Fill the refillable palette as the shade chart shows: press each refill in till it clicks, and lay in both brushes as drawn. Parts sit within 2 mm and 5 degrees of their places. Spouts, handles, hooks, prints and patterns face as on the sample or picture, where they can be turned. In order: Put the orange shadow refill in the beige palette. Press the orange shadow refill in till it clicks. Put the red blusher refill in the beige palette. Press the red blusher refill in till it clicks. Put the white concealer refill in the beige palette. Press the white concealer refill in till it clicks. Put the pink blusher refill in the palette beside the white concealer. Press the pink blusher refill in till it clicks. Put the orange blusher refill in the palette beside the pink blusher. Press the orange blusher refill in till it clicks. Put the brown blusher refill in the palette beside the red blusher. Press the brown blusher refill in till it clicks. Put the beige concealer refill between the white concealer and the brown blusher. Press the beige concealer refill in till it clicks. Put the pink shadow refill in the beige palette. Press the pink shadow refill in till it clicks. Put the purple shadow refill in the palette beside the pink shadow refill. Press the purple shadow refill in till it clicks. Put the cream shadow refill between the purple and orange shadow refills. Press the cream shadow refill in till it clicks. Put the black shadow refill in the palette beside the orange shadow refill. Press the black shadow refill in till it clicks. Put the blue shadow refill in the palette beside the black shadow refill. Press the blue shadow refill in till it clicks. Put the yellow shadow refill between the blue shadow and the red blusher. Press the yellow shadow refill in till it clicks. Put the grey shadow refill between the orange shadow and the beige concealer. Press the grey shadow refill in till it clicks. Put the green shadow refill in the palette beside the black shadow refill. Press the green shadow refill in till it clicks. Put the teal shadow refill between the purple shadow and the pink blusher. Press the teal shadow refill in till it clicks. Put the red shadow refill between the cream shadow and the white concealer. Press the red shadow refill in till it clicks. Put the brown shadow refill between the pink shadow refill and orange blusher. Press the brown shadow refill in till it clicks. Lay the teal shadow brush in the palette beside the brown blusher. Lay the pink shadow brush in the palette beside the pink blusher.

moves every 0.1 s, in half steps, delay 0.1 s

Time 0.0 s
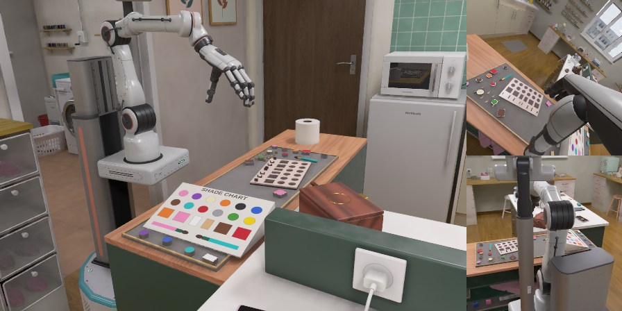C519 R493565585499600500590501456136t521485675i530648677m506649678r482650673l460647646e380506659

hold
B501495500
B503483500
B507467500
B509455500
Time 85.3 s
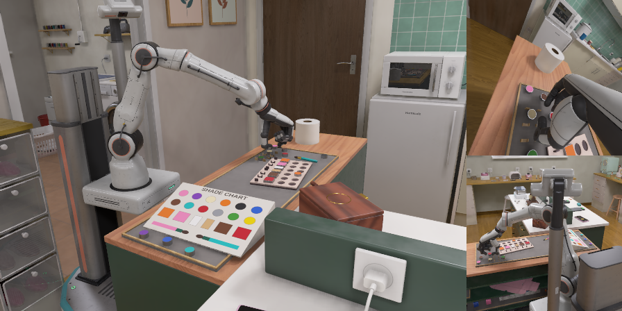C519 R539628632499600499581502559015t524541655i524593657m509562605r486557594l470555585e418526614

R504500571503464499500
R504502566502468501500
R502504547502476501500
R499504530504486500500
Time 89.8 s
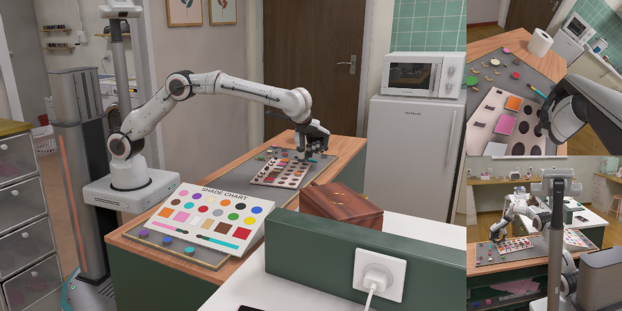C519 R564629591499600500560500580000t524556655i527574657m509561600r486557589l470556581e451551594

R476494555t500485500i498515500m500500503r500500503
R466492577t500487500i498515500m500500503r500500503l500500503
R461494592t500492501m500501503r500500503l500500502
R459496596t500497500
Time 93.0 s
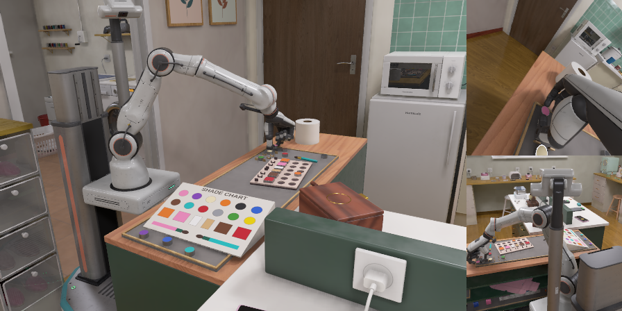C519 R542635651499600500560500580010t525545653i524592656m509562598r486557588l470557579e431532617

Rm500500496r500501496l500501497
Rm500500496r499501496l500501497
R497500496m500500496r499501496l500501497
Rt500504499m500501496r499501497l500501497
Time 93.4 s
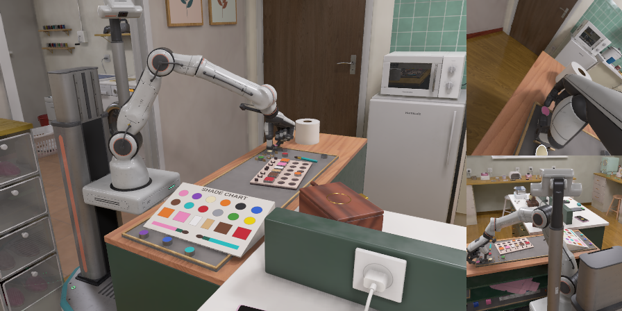C519 R542635651499600500560500580010t525545653i524592656m509562593r486558583l470558575e431532617

R497498496r500502498
R497492496m500502498r500502498
R497486496r500502499l500500499
R499478493r499502499
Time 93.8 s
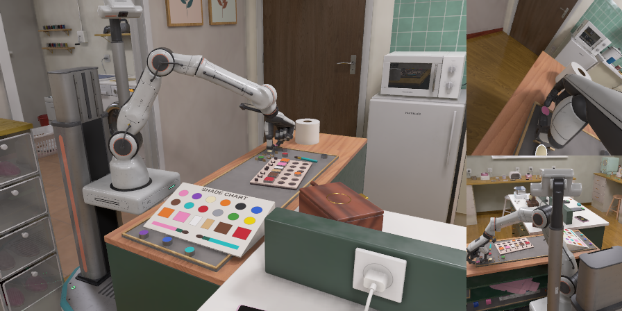C519 R542634651499600500560501580011t525546653i524592657m509564589r486560580l469559573e431532617

R503472484
R513474464t500506498i501495498
R520480443
R526490422
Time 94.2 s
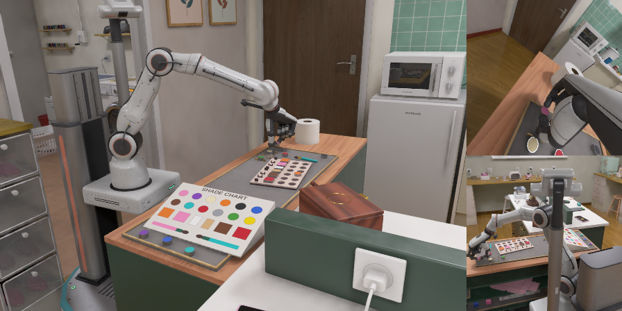C519 R544629645499600500560500580009t524546654i525588655m509564589r485561580l468559572e430531616

R531494411500498500500i501494499
R534496405
R531498406
R530498408
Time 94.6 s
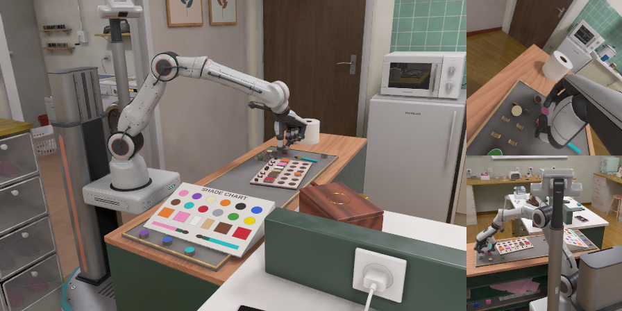C519 R551629626499600501559500581009t524546654i525588656m509564589r485561580l468559572e437535610

R532498409
R533498407
R532500409t501507497
R530500413
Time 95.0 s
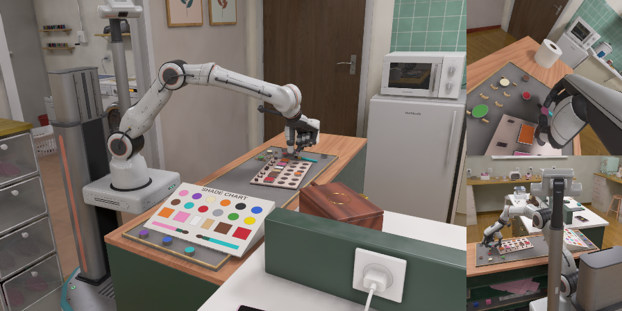C519 R559628606499600501559500581009t524546654i525588656m509564589r485561580l468559572e445542602

R524500425
R516500448
R508500468498498499500
hold
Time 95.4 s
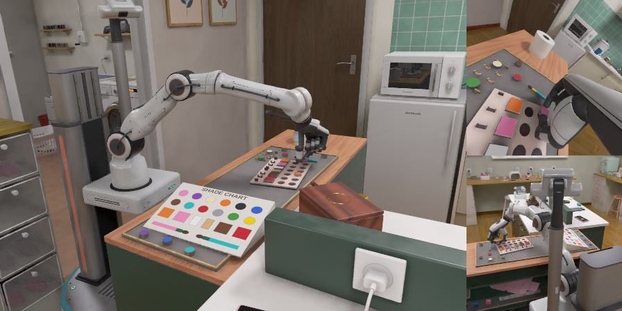C519 R564629592499600501559500581009t524546654i525588656m509564589r485561580l468559572e451551594

R499498497
hold
hold
R498502499
R499508497
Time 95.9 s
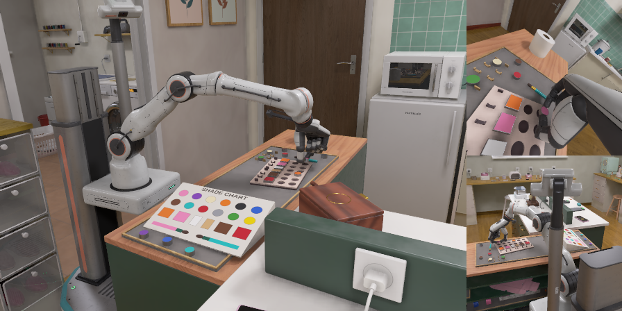C519 R564629591499600500558500581009t524546654i525588656m509564589r485561580l468559572e452552594

R499512497
R498510499t501505498i501496498
R498506499t500502499i500498499
R498504499t500499500i500501500
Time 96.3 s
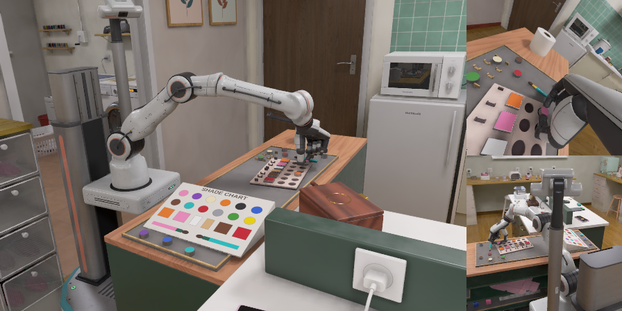C519 R564632591499600500558500581009t524546654i525588656m509564589r485561580l468559572e453553594

Rt500498500i500501500
Rt500498500i500502500
Rt500498500i500503500
R498496499t500498500
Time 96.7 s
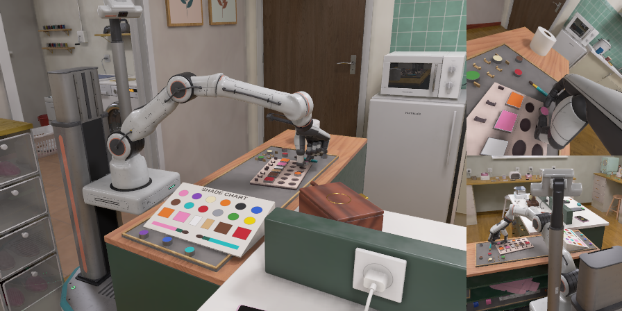C519 R564632591499600500558500581011t524544654i525589656m509564589r485561580l468559572e453553594

R497484501
R497474501t500504501i499498501m499498516r501496514l502496513
R497474501t500506500i500496500
R498484499i500496500l501498510
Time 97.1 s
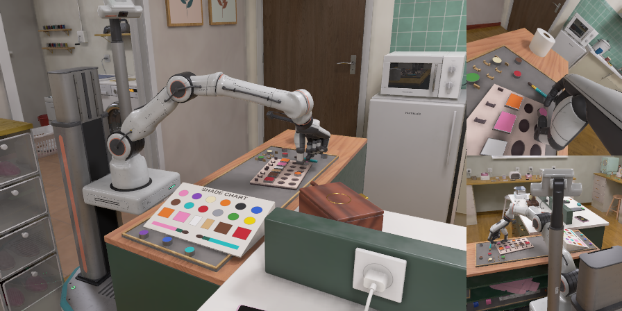C519 R565630591499600500558500581013t524543655i525591656m509563593r486559582l469558575e452552594

Ri501495500
R499496502i500495500
Rt500501500i500495500m500500501
R499500502t500502500i500495500
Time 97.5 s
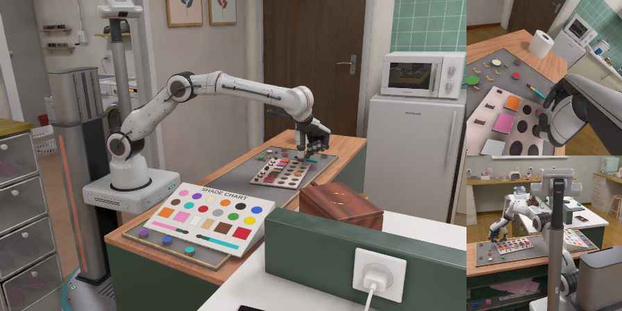C519 R565628591499600500558500581004t525548654i525586657m508562605r486557593l470556585e452552594

R498502499t500503500i501495500
R498502499t500503500i501495500
R496502498t500503500i501494500
R496504500t500503500i500495500
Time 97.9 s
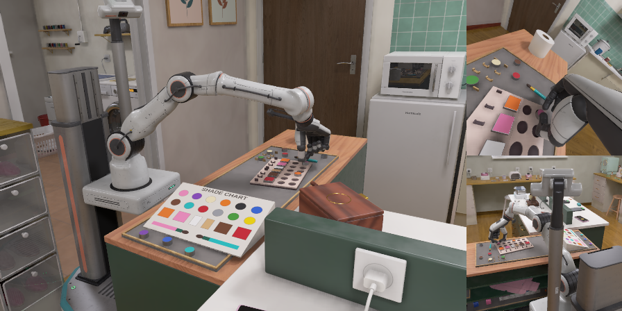C519 R565629591499600500558500581000t525551654i526580657m509561605r486557593l470556585e453553594

R498508499t500504500i500494500
R498512499t500504500
R498516499t500504500
R498518499t500504500i501499500
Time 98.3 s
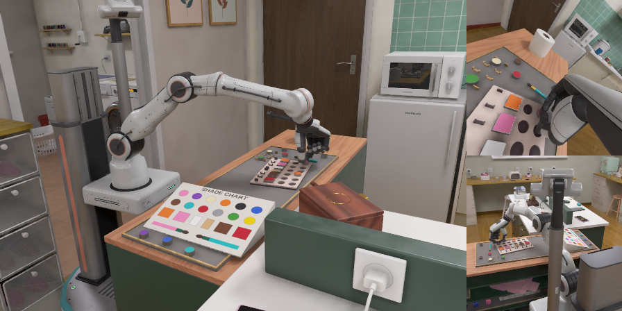C519 R565630591499600500558500581000t525555655i526575657m509561605r486557593l470556585e453553594

R496524498t500499500i500499500
R496528498t500502499i500497499m500500499r500500499l500500499
R496528498t500504498i500495498m500500495r500500496l501500496
Rt501507498i501493498
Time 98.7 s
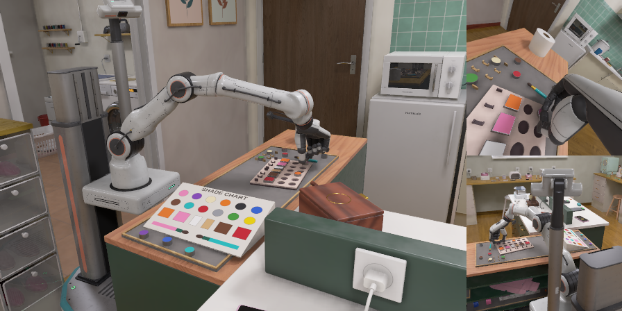C519 R565631591500600501558500581000t525556653i527574655m509562605r486557593l470556585e453553594

Rm500500495r500500496l501501496
Ri501494499m500500496r500500496l501501496
Rm500500496r500500496
R495512497m500500496r500501496l500501497
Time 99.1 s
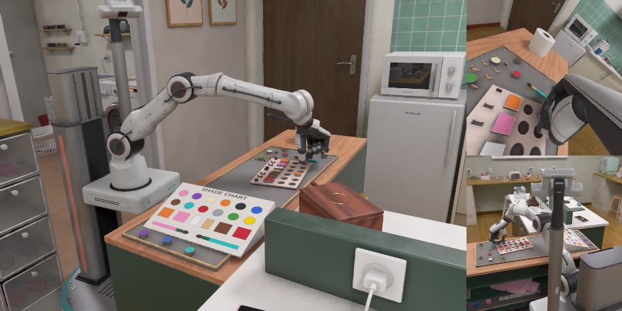C519 R565631592500600501558500581000t525557653i527573654m509562599r486557588l470557579e453553594

R494498495i501495499m500500497r499500497l500500498
R485484489500502500500t501500500i500501500m500500501r499500500l501500500
R474474479500506500500t500490502i498511501m500500503r500499503l501498504
R457476464499512497500t500484501i498515500m500497506r500502507l501497505
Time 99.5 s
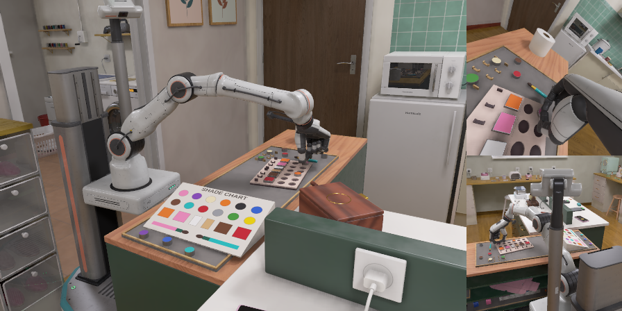C519 R564630591499600501559500581000t525557654i527573656m509562595r486557584l470557577e452552594

R443488451498516499500t499485502i497516501m500498506r500501506l500499507
R432496442500518500500i498510501m500499505r499501505
R431498441502520501500t500497500l500500502
R428498437500520500500i500502500m500501502r500499502l500500501
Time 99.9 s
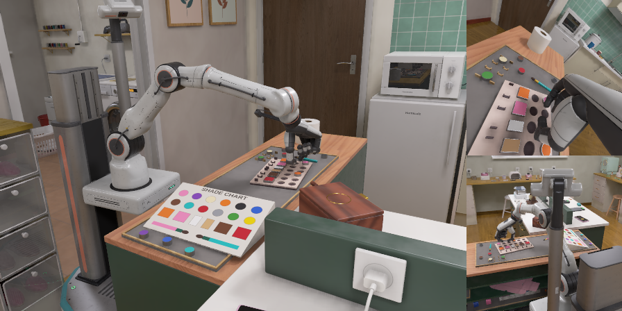C519 R553627581500600500567500574013t524541656i524591656m509560603r486558592l470555584e441542593

R428498437499520502500m500502502
R430498438499520502500
R430498438499520502500
R430496438499518502500
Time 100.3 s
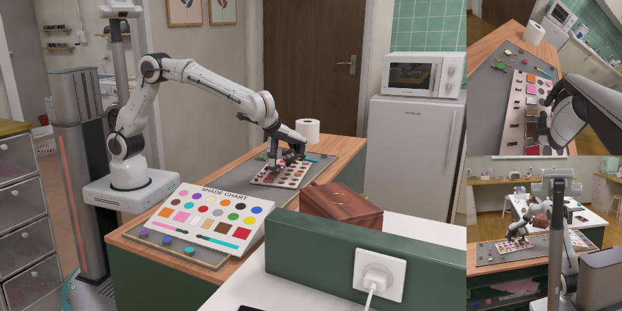C519 R538627567500600501578499562016t524540655i524593657m509561605r486557594l470555585e429534592

R430494438499518502500
R430488438499520502500
R428482437499520502500
R428474437499520502500
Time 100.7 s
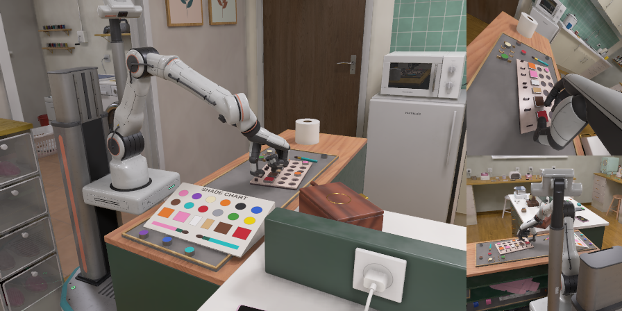C519 R523626554501600501587499550016t524540655i524593657m509562605r486557594l470555585e418529592

R430470438499520502500
R430466438499520502500
R431468441499518502500
R430468438499518502500
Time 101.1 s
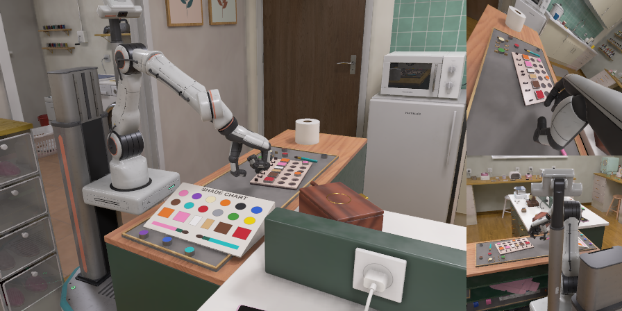C519 R507620540501600501593499536016t524540655i524593657m509562605r486557594l470555585e409526594

R430470438500520504500
R429474440501520503500
R430478438499520502500
R430486438499520502500
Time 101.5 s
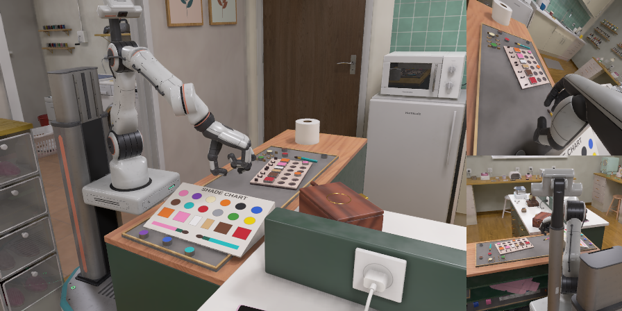C519 R492614526501600501598499521016t524540655i524593657m509562605r486557594l470555585e402524595

R430492438498520504500
R430496438498520504500
R430496438499520502500
R431498439499518502500
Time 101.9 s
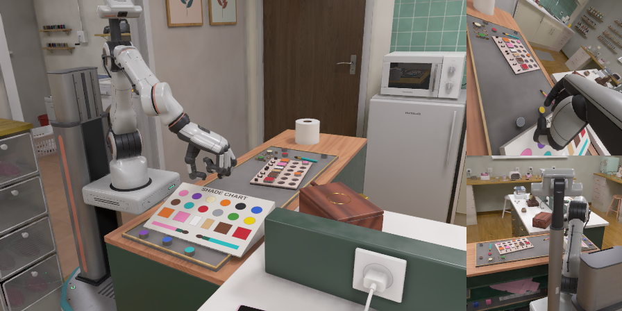C519 R476612513501600501600499506016t524540655i524593657m509562605r486557594l470555585e398523595

R430502438499518502500
R431508436499520502500
R431514436499520502500
R431520439499520502500
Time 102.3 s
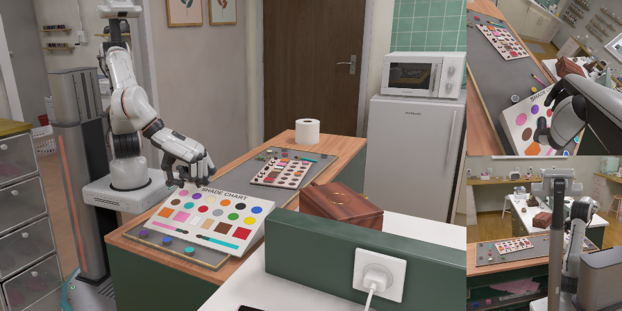C519 R461613499501600501600499491016t524540655i524593657m509562605r486557594l470555585e396524591

R430524438497520501500
R430528438497520501500
R431530439499520502500
R434540442499520502500
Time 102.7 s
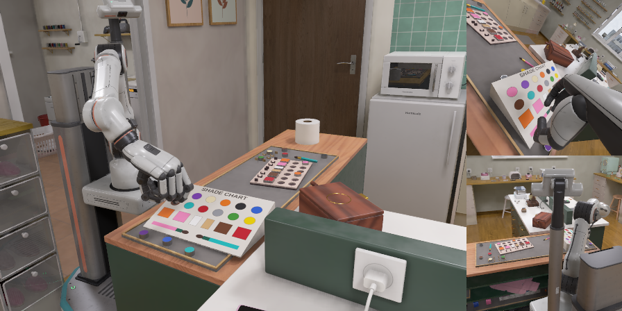C519 R446618485501600501597499476016t524540655i524593657m509562605r486557594l470555585e393526585

R441546448496518503500
R456538462496512503500
R474524476497508501500
R487510490
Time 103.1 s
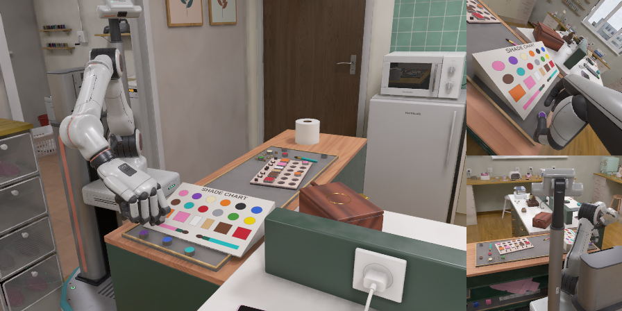C519 R433627474500600501593500463016t524540655i524593657m509562605r486557594l470555585e391529578

R496502498
hold
hold
hold
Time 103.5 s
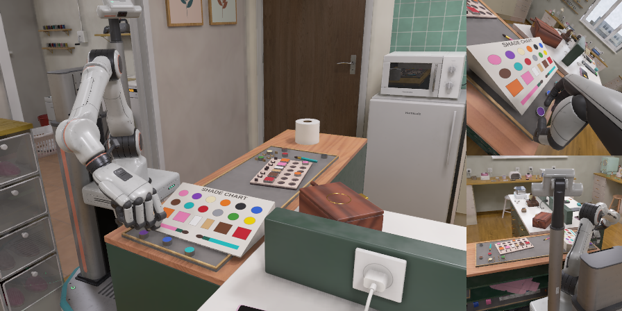C519 R432629472500600501592500462016t524540655i524593657m509562605r486557594l470555585e391529577

hold
R501498503
R502500505
hold
R501498503
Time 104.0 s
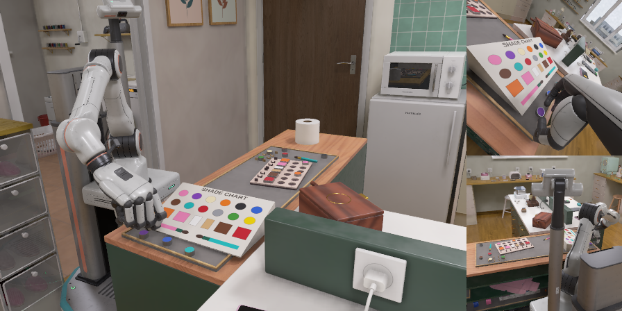C519 R432629473500600500592500462016t524540655i524593657m509562605r486557594l470555585e391529577

hold
hold
R502508501
R504518500
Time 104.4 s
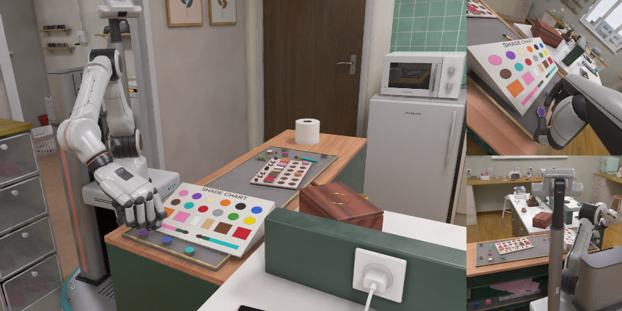C519 R432629473500600500592500462016t524540655i524593657m509562605r486557594l470555585e391529577

R507524499
R507520499500500500500
R504516500
R502512501t500503500i500497500
